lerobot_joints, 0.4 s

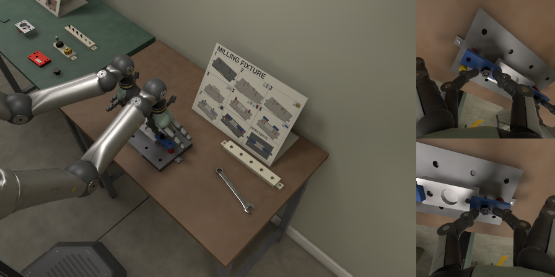R joints 33 -7 -14 66 7 -100 81, 632 -96 94, -1 0 -100, 30 -96 0, 24, tips 0 -22 145, 23 103 129, 0 20 146, -23 102 129. L joints 34 -10 -19 63 25 -99 116, 630 66 93, 0 -1 -100, 49 -87 1, 24, tips 0 22 145, 23 -103 129, 0 -20 147, -23 -100 131. Torso joints 936. Base. Camera 182 -778 1158, 42 42 -81, 70 -71 0
{"right_j1.pos": 32.8, "right_j2.pos": -7.5, "right_j3.pos": -13.9, "right_j4.pos": 66.3, "right_j5.pos": 7.5, "right_j6.pos": -100.1, "right_j7.pos": 81.1, "right_grip.pos": 19, "right_thumb_x.pos": 0.0, "right_thumb_y.pos": -21.6, "right_thumb_z.pos": 144.7, "right_index_x.pos": 23.0, "right_index_y.pos": 102.6, "right_index_z.pos": 129.2, "right_middle_x.pos": 0.0, "right_middle_y.pos": 20.0, "right_middle_z.pos": 146.2, "right_ring_x.pos": -23.0, "right_ring_y.pos": 102.5, "right_ring_z.pos": 129.2, "left_j1.pos": 34.3, "left_j2.pos": -9.7, "left_j3.pos": -19.3, "left_j4.pos": 63.1, "left_j5.pos": 24.8, "left_j6.pos": -98.9, "left_j7.pos": 116.2, "left_grip.pos": 19, "left_thumb_x.pos": 0.0, "left_thumb_y.pos": 21.8, "left_thumb_z.pos": 144.8, "left_index_x.pos": 23.0, "left_index_y.pos": -102.6, "left_index_z.pos": 129.0, "left_middle_x.pos": 0.0, "left_middle_y.pos": -20.3, "left_middle_z.pos": 146.6, "left_ring_x.pos": -23.0, "left_ring_y.pos": -100.2, "left_ring_z.pos": 131.3, "t1.pos": 936.1, "forward.pos": 0.0, "left.pos": 0.0, "turn_left.pos": 0.0}

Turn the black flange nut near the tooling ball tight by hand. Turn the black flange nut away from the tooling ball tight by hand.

{"right_j1.pos": 33.0, "right_j2.pos": -8.3, "right_j3.pos": -7.6, "right_j4.pos": 65.8, "right_j5.pos": -15.0, "right_j6.pos": -100.1, "right_j7.pos": 48.5, "right_grip.pos": 12, "right_thumb_x.pos": 0.0, "right_thumb_y.pos": -16.6, "right_thumb_z.pos": 144.7, "right_index_x.pos": 23.0, "right_index_y.pos": 101.9, "right_index_z.pos": 129.5, "right_middle_x.pos": 0.0, "right_middle_y.pos": 16.0, "right_middle_z.pos": 146.2, "right_ring_x.pos": -23.0, "right_ring_y.pos": 102.0, "right_ring_z.pos": 129.5, "left_j1.pos": 37.2, "left_j2.pos": -10.7, "left_j3.pos": -23.2, "left_j4.pos": 58.1, "left_j5.pos": 45.2, "left_j6.pos": -98.9, "left_j7.pos": 149.4, "left_grip.pos": 12, "left_thumb_x.pos": 0.0, "left_thumb_y.pos": 16.8, "left_thumb_z.pos": 144.8, "left_index_x.pos": 23.0, "left_index_y.pos": -102.1, "left_index_z.pos": 129.6, "left_middle_x.pos": 0.0, "left_middle_y.pos": -15.3, "left_middle_z.pos": 146.6, "left_ring_x.pos": -23.0, "left_ring_y.pos": -102.3, "left_ring_z.pos": 129.3, "t1.pos": 935.4, "forward.pos": 0.1, "left.pos": -0.1, "turn_left.pos": 0.0}
